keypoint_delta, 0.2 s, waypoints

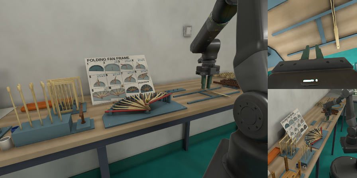R 408 206 704, -1 100 0, 99 1 10, 21. Base. Camera 266, -2 27 96, 100 6 0

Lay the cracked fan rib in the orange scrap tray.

R579519539508499492496499506 B500499500
